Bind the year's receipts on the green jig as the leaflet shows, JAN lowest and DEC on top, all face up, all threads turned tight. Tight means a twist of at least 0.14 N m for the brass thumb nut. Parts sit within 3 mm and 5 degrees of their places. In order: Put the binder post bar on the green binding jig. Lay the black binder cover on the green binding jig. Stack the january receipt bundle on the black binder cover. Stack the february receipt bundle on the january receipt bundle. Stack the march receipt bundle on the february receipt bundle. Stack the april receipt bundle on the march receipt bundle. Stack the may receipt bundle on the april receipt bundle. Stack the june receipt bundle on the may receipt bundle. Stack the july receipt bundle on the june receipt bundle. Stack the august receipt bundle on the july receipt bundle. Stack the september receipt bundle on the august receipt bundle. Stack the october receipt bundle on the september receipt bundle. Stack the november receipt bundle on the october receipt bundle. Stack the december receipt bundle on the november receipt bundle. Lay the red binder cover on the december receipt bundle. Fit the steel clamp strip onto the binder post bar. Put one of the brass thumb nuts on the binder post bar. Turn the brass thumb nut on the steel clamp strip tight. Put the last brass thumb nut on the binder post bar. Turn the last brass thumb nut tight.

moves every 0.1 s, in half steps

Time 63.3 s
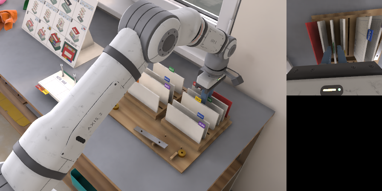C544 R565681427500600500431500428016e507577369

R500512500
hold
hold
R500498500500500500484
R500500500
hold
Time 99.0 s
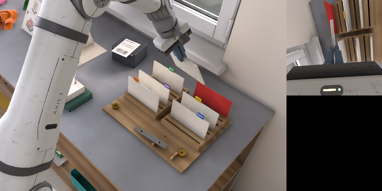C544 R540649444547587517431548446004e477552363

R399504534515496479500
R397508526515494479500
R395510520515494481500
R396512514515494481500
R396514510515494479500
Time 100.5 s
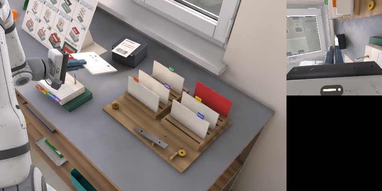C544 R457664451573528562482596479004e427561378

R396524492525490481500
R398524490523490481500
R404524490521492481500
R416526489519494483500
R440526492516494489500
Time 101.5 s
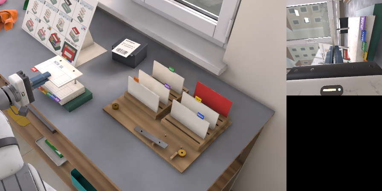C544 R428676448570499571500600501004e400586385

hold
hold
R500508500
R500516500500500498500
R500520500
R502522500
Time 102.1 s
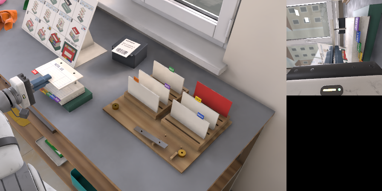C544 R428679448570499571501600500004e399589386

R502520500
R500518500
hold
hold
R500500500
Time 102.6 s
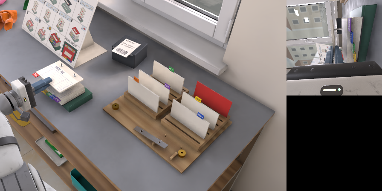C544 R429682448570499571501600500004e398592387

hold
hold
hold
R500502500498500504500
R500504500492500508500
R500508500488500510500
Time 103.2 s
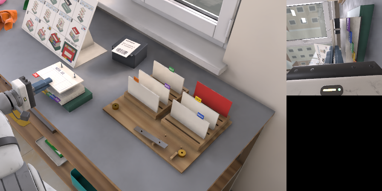C544 R428683448570504571497600497004e399591387

R502512500486500513500
R502514500488500510500
R500512500492500508510
R500506500496500504509
hold
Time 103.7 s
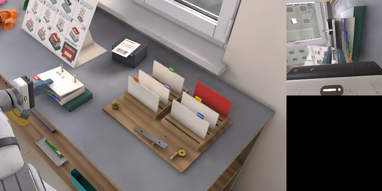C544 R429686448569515571490599489013e400587386

hold
hold
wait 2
R487496486
R475494473
R475492471
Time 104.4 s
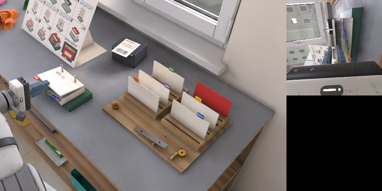C544 R425685444569514571490599489013e398587384

R487490478496500502500
R508486490490502506500
R526480499484504511503
R548474504479504515500
R560468508475504519500
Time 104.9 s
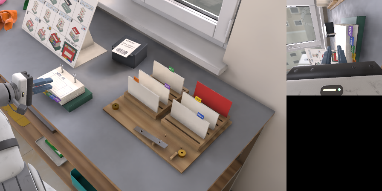C544 R432680443569530566481595477016e403576380

R568464509471506521500
R568464509469506521500
R570466509471506521500
R572470507471506521500
R574474503471506521500
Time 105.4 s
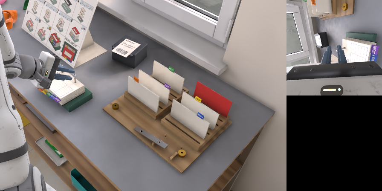C544 R451671446563559550462580454016e425557373

R576476501471504523500
R578478499473504525500
R580482497473504525500
R582490495475502525500
R586494495475502527500
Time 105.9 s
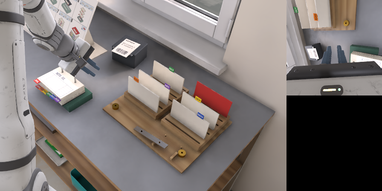C544 R472668444548583530444555438016e444549366

R590500491477504527500
R592504489477504529500
R592508487477502529500
R590508489479500531500
R584508489481498531500
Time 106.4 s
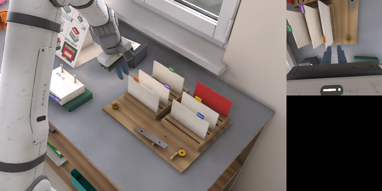C544 R494669442525596512432527432016e462551367

R580506491483496531500
R568506491485496529500
R556506492487496523500
R538508495493496514500
R522508497496498510500
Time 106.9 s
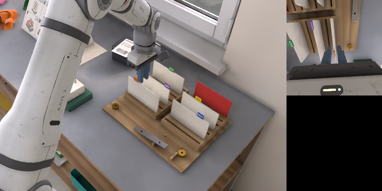C544 R511671440501600501431501428016e477558371

R510506498
R502502500
hold
hold
R500512500498500500500
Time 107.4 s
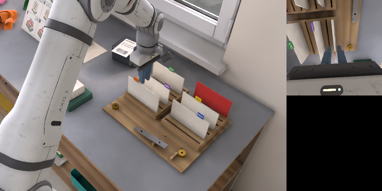C544 R512671440500600500431500428016e478559371

R500526500
R500540500
R500544498
R500538498
R500526500
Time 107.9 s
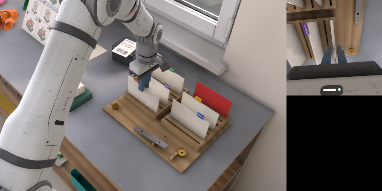C544 R512681440500600499431499428016e480563375

R500512500
hold
hold
R500500500500500500484
hold
hold
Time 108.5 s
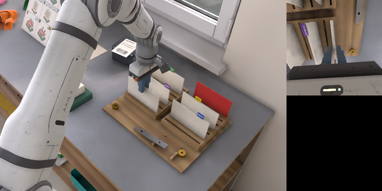C544 R512682440500600499431499428010e480564376

hold
hold
hold
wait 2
R498478500
R498456500
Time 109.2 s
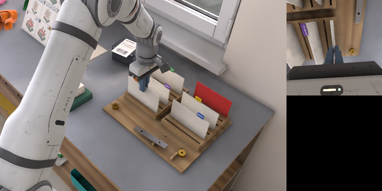C544 R512681440500600499431499428004e480563375

R500446500
R498452500500500498500
R488464502504502494500
R472474505507502486500
R456480508511502478500
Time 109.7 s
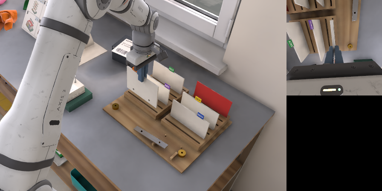C544 R509670440505600502430505428004e475557370

R444484510515502471500
R434484510517502469500
R430482513519502469500
R424480515521500471500
R421480517523498471500
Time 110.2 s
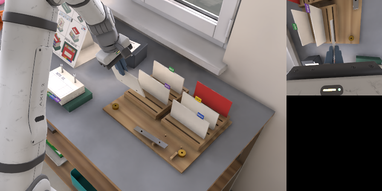C544 R492666443532593517435535433004e459549365

R420480515523498471500
R422482515525498473500
R426488513525498473500
R428492513525498473500
R430496511527498475500
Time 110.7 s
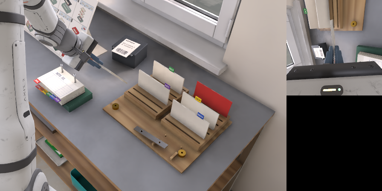C544 R472662447555575537450565443004e444548364

R432500509527496475500
R432506507527496475500
R430510505529496477500
R432514503529496477500
R434516498529496477500
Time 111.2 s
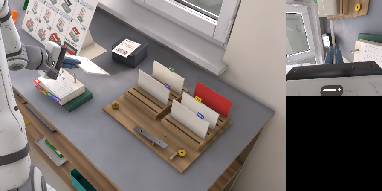C544 R453663449567549556469587461004e428555370

R436520498529494479500
R438520496529494479500
R442520496529496477500
R444520496529496477500
R450520498527496479500
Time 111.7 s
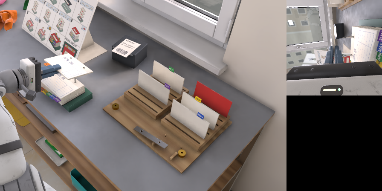C544 R437669448571517569490598486004e410571379

R456520498523496483500
R468522497518496487500
R478522497512498492500
R490522498
R496518500502500498500
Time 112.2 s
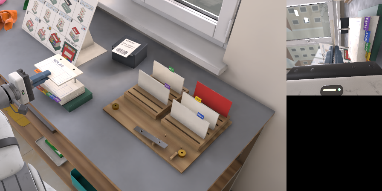C544 R429674448570500571500600500004e400585384

R502510500
hold
hold
hold
R500508500
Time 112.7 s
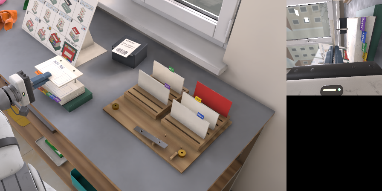C544 R429676448570499572501600500004e400586385

R500516500
R500520500
R500522500
R500520500
R500518500
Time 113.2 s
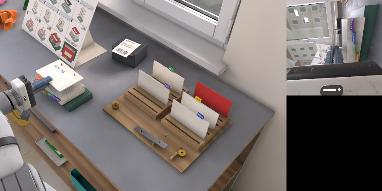C544 R429681448570499571501600500004e399591387

R500510498
hold
hold
hold
R500502500498500502500
R500502500494500506500
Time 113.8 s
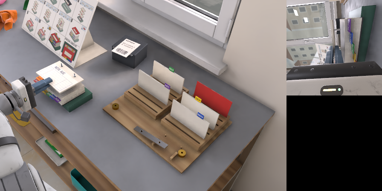C544 R429682447570500572500600500004e399592387

R500504500488500510500
R500506500486500513500
R500510500488500512500
R500510502492500508510
R502506500496500504509
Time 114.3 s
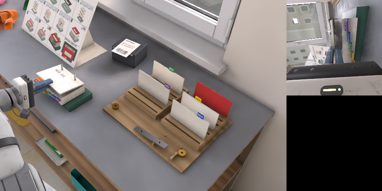C544 R429684448569514571491599490004e400587385

R502500500
hold
R500498500
hold
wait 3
R487496486
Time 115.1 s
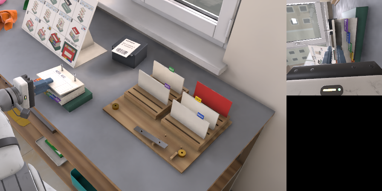C544 R429684448569514571490599489013e401586385

R475494473
R475492471498500500500
R491492478496500502500
R520488487490502506500
R546480490484504509503
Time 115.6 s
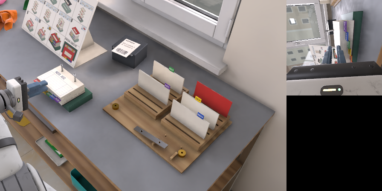C544 R426682442569518570488598486013e399582381

R574474495478506513500
R592470497473508517500
R600468496469510519500
R600468494469508519500
R602470492471508519500
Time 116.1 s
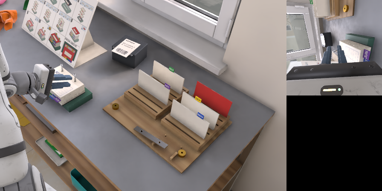C544 R450675441569545557472589464016e421562376

R602472492471508519500
R602474490471508519500
R602476488473508519500
R604482486475506519500
R604486486475506519500
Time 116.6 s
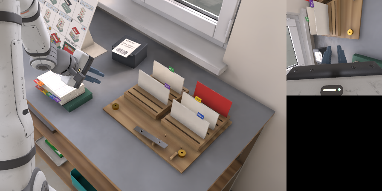C544 R478669438562569538455570445016e444549366

R603490484477506519500
R603492484481504521500
R603496482481504521500
R603498482481504519500
R603502482483504519500
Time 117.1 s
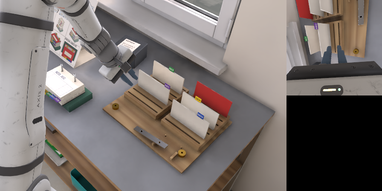C544 R506667433548585520440548436016e462547362

R603504480485504521500
R603506480485502521500
R601506480487500523500
R601506478487500525500
R601504478489498526500
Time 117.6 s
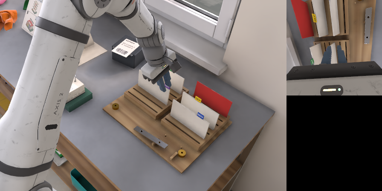C544 R533669428528596507431526433016e479553363

R599504478491496526500
R595504478491494526500
R585504481493494526500
R571504483495496522500
R550508488497496514500
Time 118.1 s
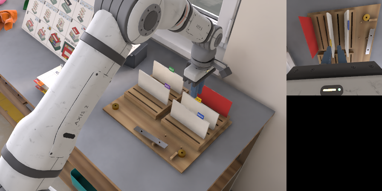C544 R557670423504600501430503429016e499564364

R528510493496498508500
R512506498
R504500498500500502500
R500498498
hold
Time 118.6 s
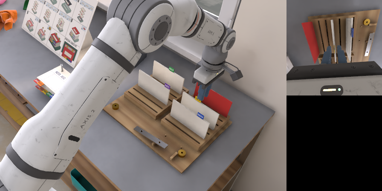C544 R561671421499600500431499428016e503568364

hold
hold
R498500500
hold
hold
R500500500
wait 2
R500512500
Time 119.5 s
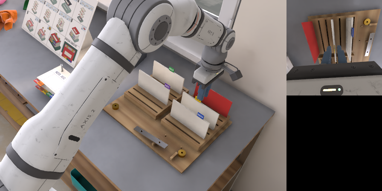C544 R560671422499600500431499428016e503568364

R500526500500500498500
R500540500
R500544500
R500538500
R500526498
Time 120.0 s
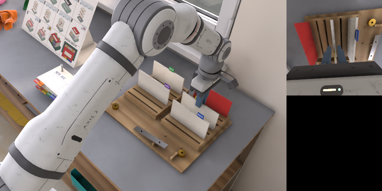C544 R560681422500600499431500428016e505572367

R500512498
hold
hold
R500498500500500500484
hold
hold
